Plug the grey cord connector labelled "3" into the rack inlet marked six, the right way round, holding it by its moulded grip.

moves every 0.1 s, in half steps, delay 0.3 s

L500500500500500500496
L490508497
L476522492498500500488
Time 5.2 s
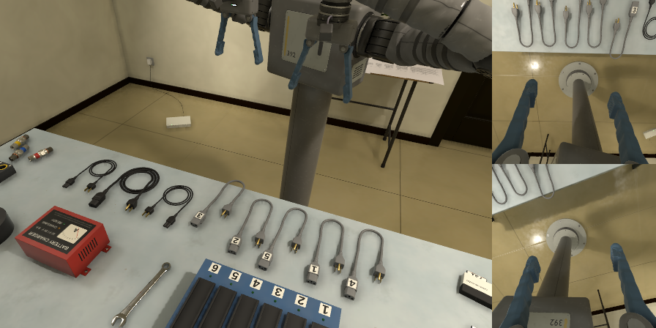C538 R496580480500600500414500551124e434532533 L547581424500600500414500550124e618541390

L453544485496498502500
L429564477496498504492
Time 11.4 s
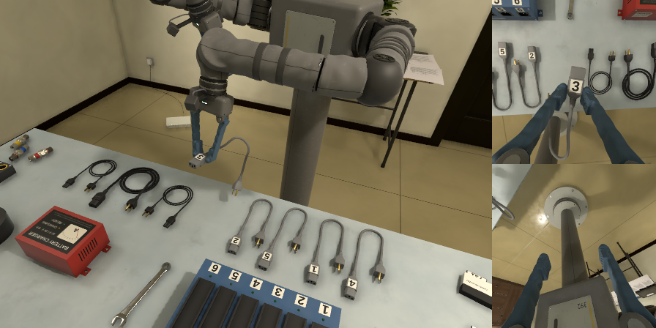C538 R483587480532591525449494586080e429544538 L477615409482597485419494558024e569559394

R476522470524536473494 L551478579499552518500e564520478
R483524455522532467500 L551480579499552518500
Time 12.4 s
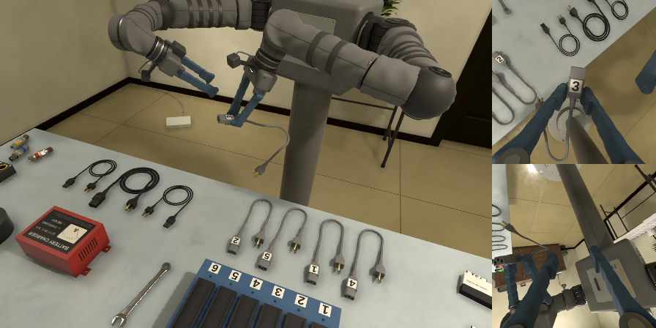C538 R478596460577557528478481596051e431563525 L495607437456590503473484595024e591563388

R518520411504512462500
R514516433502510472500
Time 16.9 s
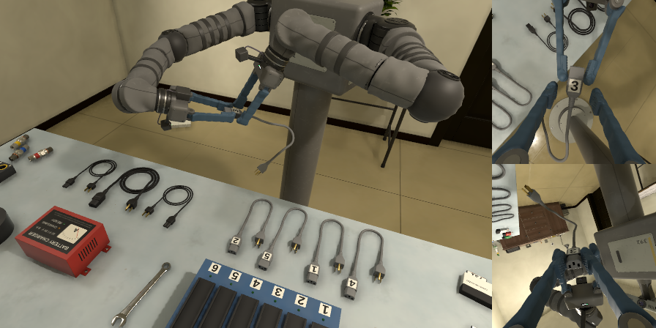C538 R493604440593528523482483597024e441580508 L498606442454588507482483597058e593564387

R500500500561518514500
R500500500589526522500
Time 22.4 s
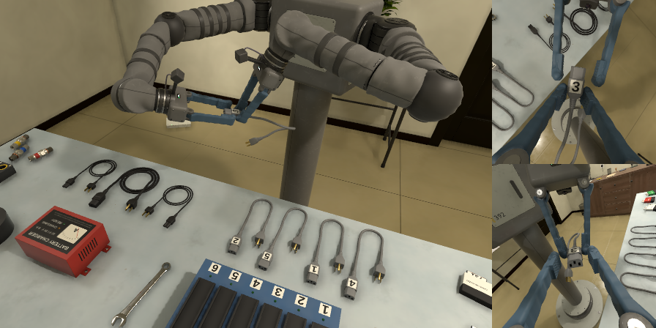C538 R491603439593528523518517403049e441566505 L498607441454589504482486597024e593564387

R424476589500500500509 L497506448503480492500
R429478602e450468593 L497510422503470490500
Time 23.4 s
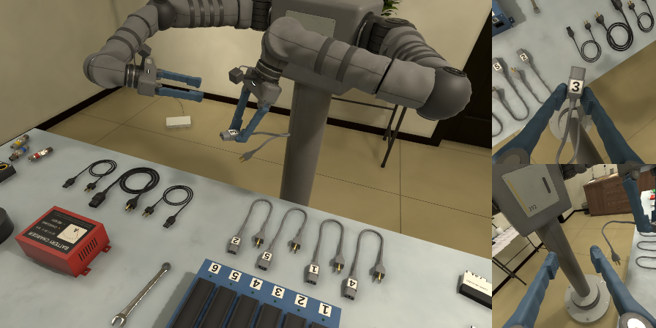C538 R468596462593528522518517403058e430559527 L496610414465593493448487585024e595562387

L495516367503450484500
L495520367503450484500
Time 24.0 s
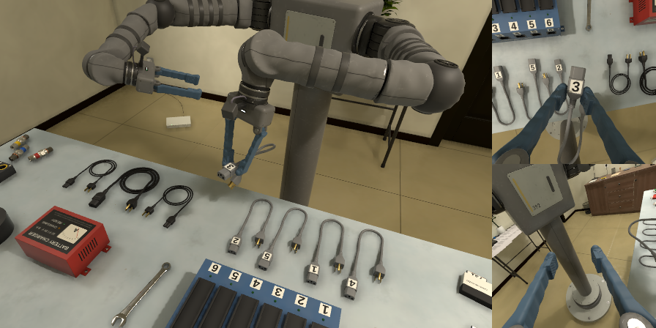C538 R467596464593528522518517403061e430559527 L495614384482597486419494558024e589559388

L496610438498480494500e469562508
L495620460498488496500e477570509
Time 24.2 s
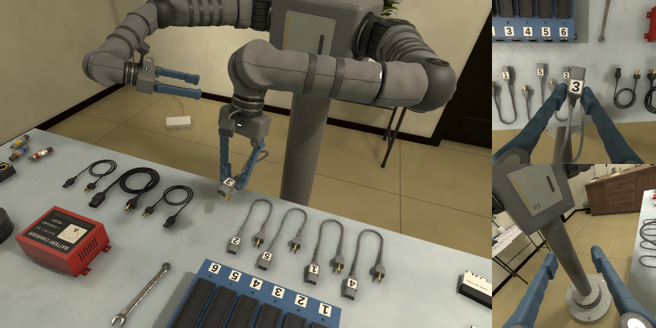C538 R467596464593528523518517403061e430558527 L495618375488598485412497548024e585560389

L496624476
L495624484
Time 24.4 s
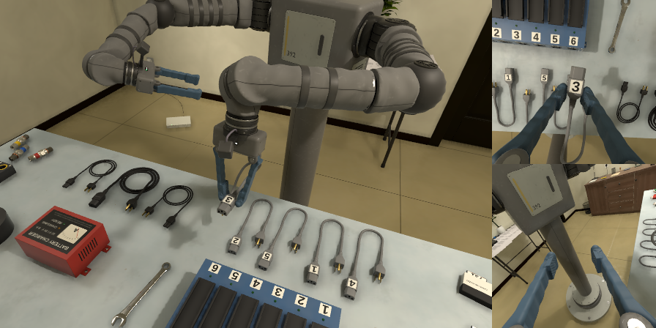C538 R467596464593528523518517403061e430558527 L495625368492599485409499540024e582564390

L497618488
L497606492
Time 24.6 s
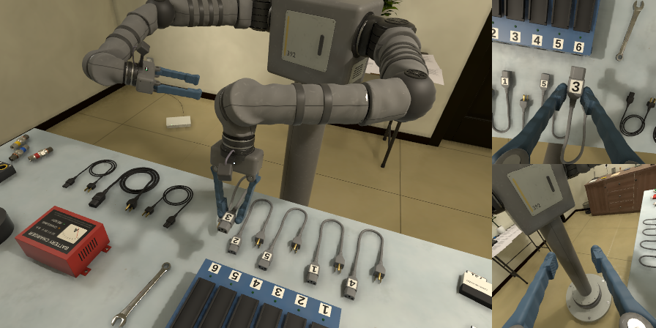C538 R467596464593528523518517403061e430558527 L494634365494599484407500538024e580569390

L496588496
L498566496
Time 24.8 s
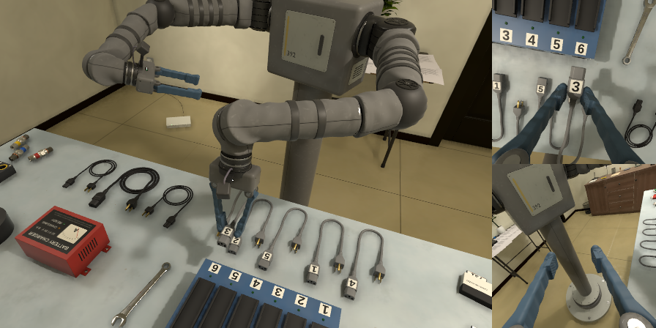C538 R467596464593528523518517403061e430559527 L494643364494599484407501537024e579574391

L498542498
L500524498
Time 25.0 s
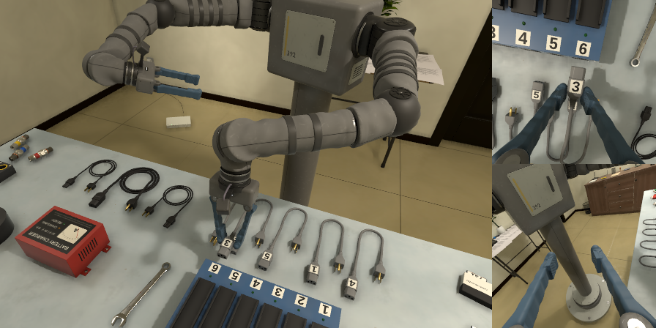C538 R467596464593528523518517403061e430559527 L494652363494599484407501537024e578578392

hold
hold
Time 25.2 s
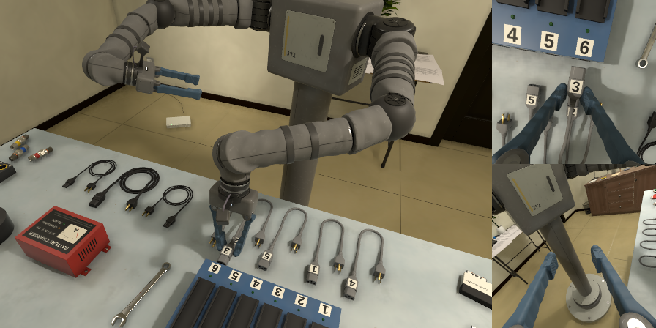C538 R467596464593528522518517403061e430559527 L494657363494599484407501537024e578580393

hold
hold
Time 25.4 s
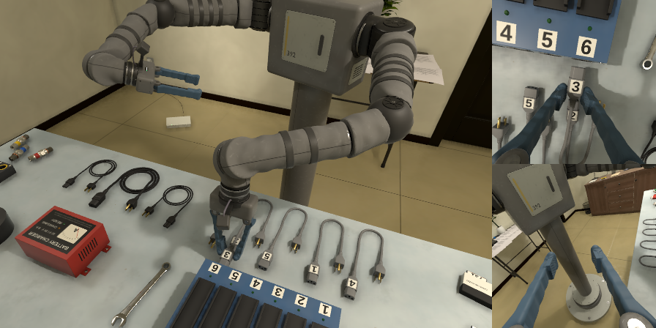C538 R467596464593528522518517403061e430559527 L494658362494598484407501537024e578581393

hold
L496498498
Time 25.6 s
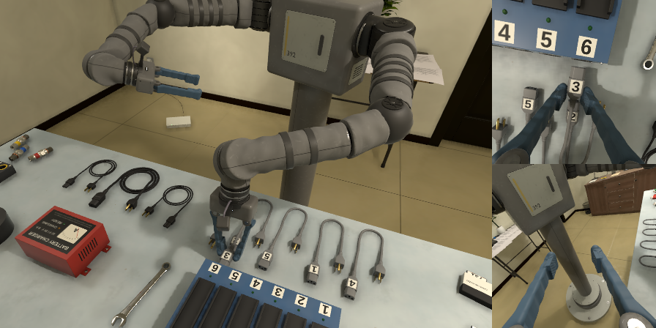C538 R467596464593528522518517403061e430559527 L494659362494598484407500537024e578581393

L494498494502500502500
L493498489
L493498488
L493500488
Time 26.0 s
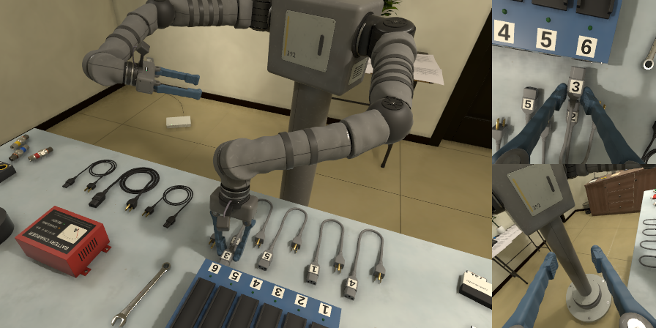C538 R467596464593528522518517403061e430559527 L493659362494598484407500537024e577581393

L493500488
L495500486
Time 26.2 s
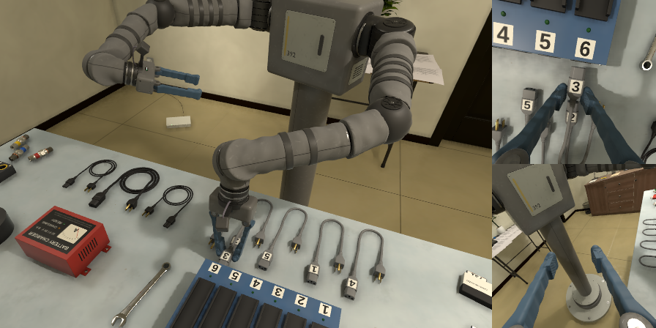C538 R467596464593528522518517403061e430559527 L493658362493599484407500537024e577581393

L495498486
L495498486
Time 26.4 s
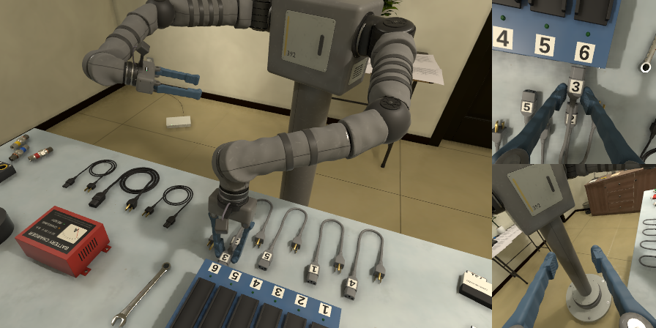C538 R467596464593528522518517403061e430559527 L492658361493599484407499537024e576581393

L495500486
L495500488
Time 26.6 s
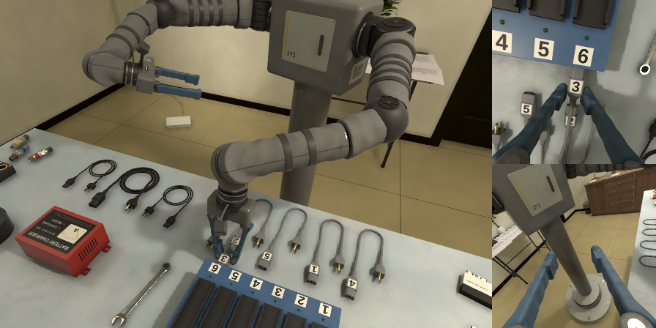C538 R467596464593528522518517403061e430559527 L492658360493599485407499537024e575581393

L495500484
L493500482
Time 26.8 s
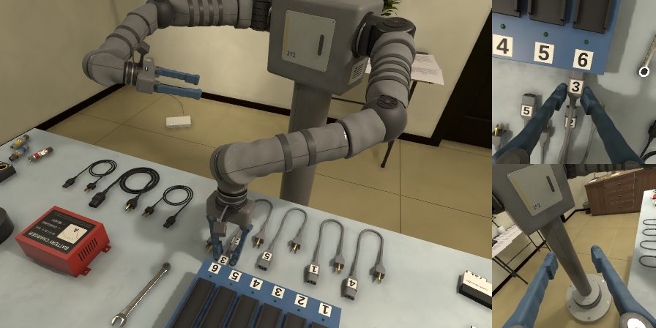C538 R467596464593528522518517403061e430559527 L491658359493599485407499537024e574581394

L493500482
L493500480
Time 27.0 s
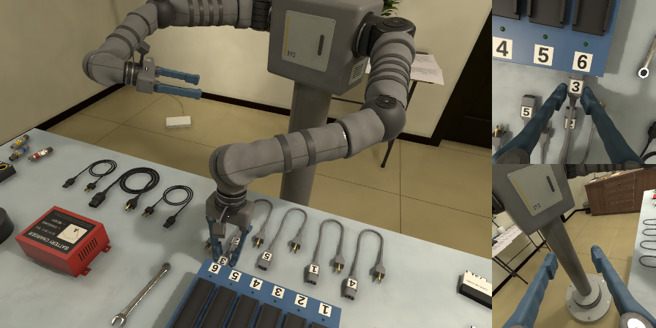C538 R467596464593528522518517403061e430559527 L491658358493599485407499537024e574581394

L491500477
L492500475
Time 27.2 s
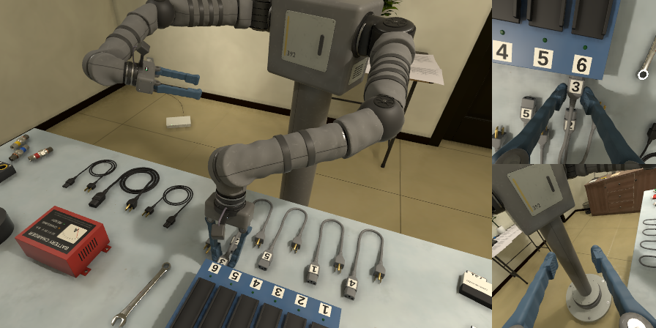C538 R467596464593528522518517403061e430559527 L491658358493599485407499537024e573581394

L490500473
hold
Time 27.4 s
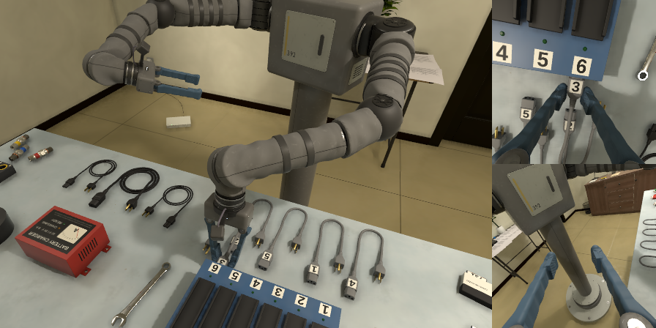C538 R467596464593528522518517403061e430559527 L491658357494599485407499537024e572581395

R498500498
hold
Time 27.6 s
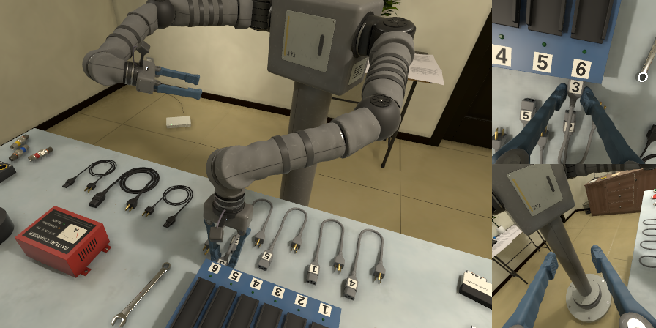C538 R467596464593528522518517403061e430559527 L490658356494599486407499537024e571581395

hold
L495500484496502502500
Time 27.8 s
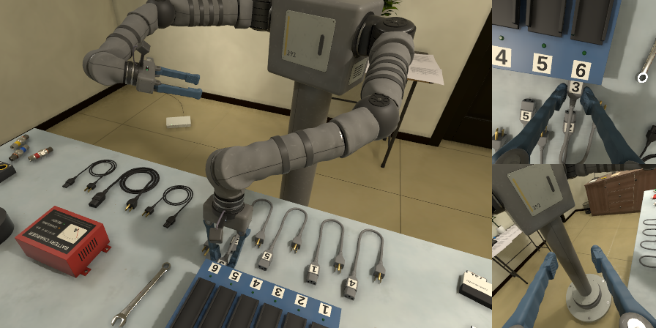C538 R467596464593528522518517403061e430559527 L490658356494599486407499537024e571581395

L497500490
L498500494
L500500500
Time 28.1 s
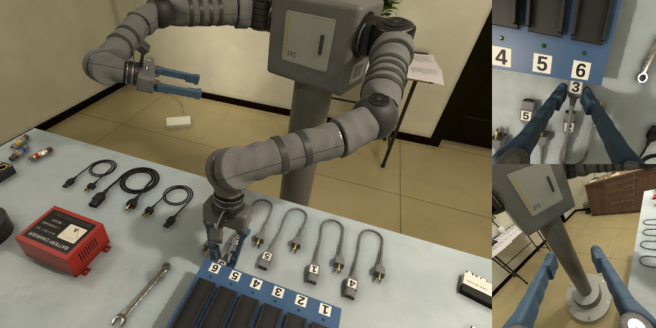C538 R467596464593528522518517403061e430558527 L490658356494599486407499537024e571581395

L502500502
L502500504
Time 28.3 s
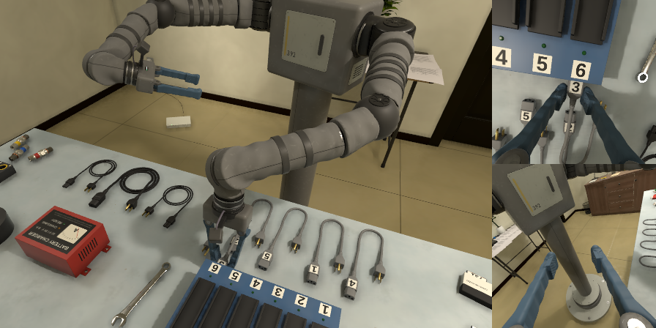C538 R467596464593528522518517403061e430558527 L491659356494599485407500537024e572581395

hold
hold
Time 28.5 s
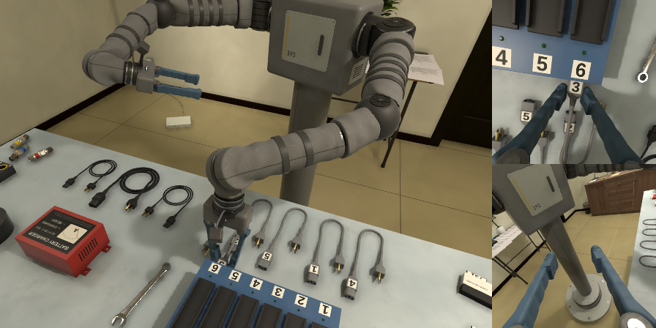C538 R467596464593528522518517403061e430558527 L491659356494599485407500537024e572581395

hold
hold
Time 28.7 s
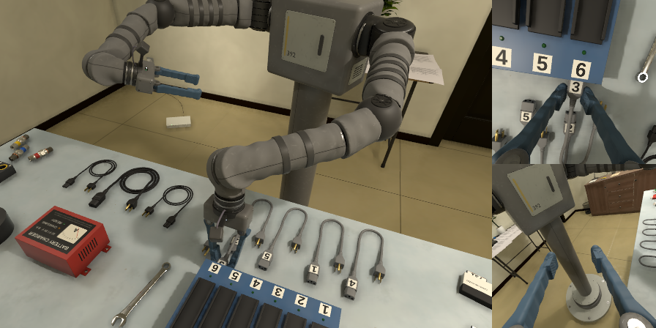C538 R467596464593528522518517403061e430558527 L491659356493599484407499537024e573581394

L502498502500500500510
L500498502500500500526
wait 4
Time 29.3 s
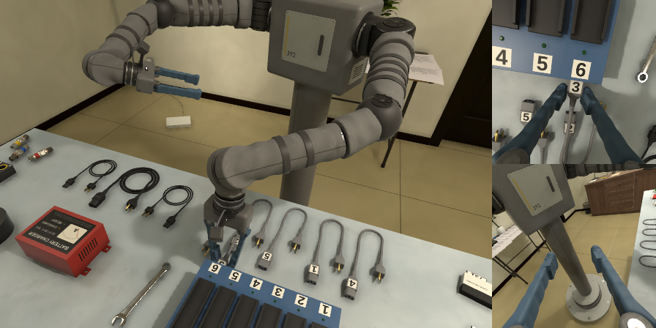C538 R467596464593528523518517403061e430558527 L491659356493599484407500538024e573581394

hold
L500498498
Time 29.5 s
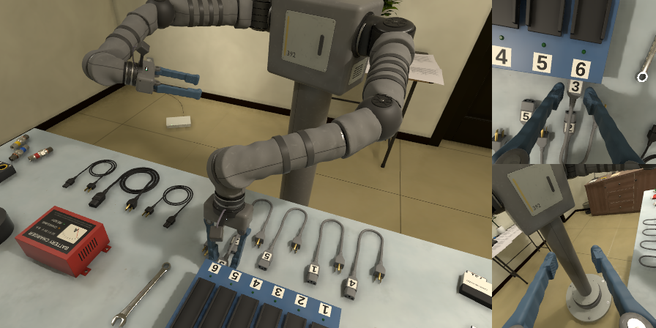C538 R467596464593528523518517403061e430558527 L491658357493599484407499537050e573581394

L500484500
L502466500500500500503
L502438504e513472491
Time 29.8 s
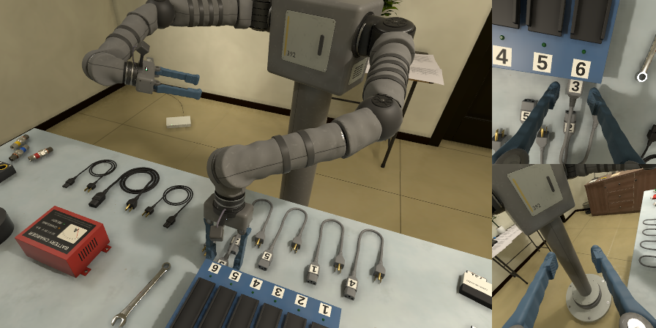C538 R467596464593528522518517403061e430558527 L491658356493599484407499537050e573581394

L505414510500500500512e519460487
L509400521
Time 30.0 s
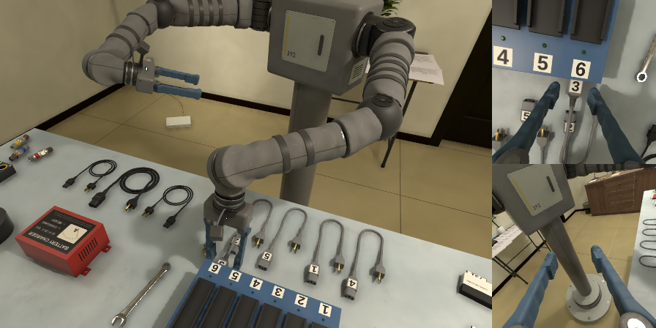C538 R467596464593528522518517403061e430558527 L491657356493599484407500537050e573580394

L512396529500500500506
L514406531
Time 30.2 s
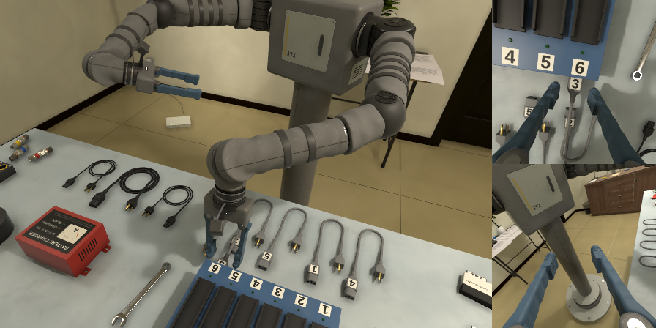C538 R467596464593528522518517403061e430558527 L491651357493598484407499537061e574577393

L512422529502500500503
L511442523
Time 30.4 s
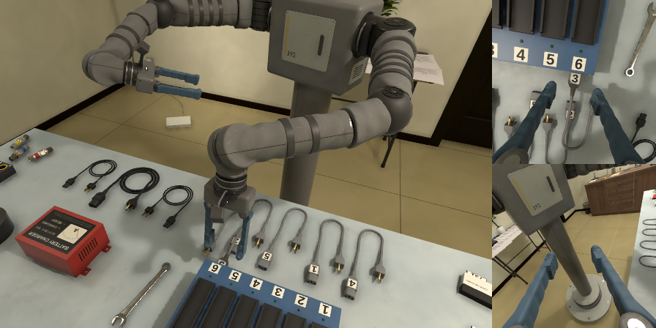C538 R467596464593528522518517403061e430558527 L492643359493598484407499537067e577573392

L507460516502500498500
L503476510
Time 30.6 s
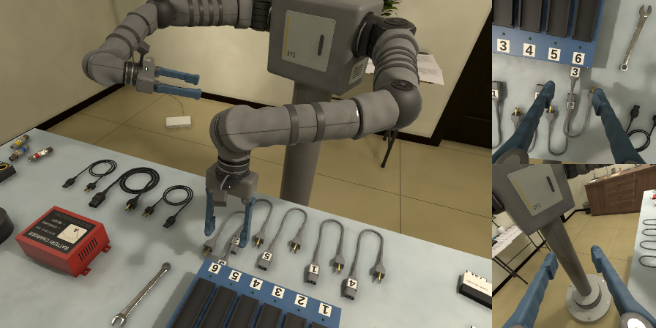C538 R467596464593528522518517403061e430559527 L493636361492598484407499537070e579569391

L502488506
L500494502
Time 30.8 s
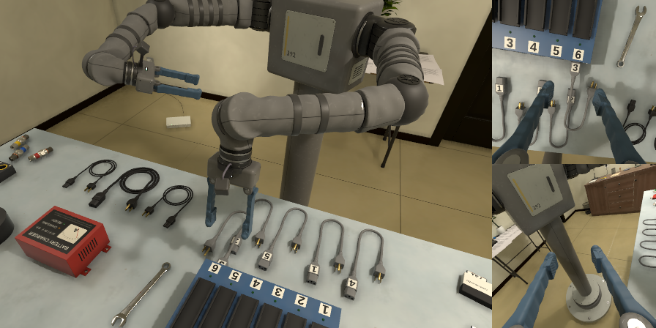C538 R467596464593528522518517403061e430559527 L493633363492598484407499537070e580567390

hold
hold
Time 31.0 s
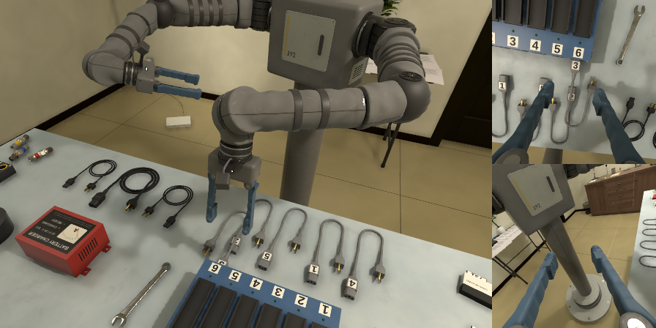C538 R467596464593528522518517403061e430558527 L493631363493599484407499538070e580566390

hold
hold
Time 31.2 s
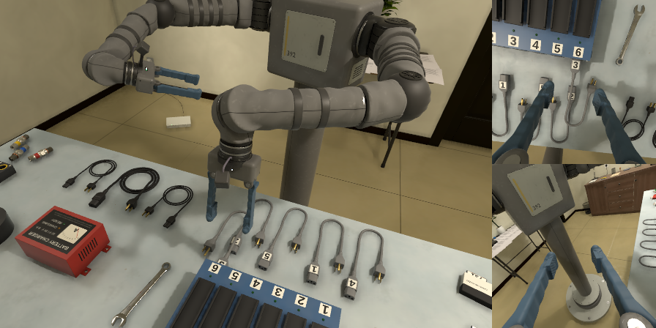C538 R467596464593528522518517403061e430558527 L493631363493599485407499538070e580566390

hold
hold
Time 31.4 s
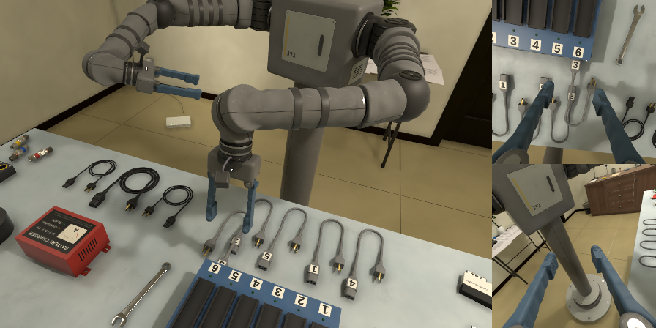C538 R467596464593528522518517403061e430558527 L493631363493599485407499538070e580566390

hold
hold
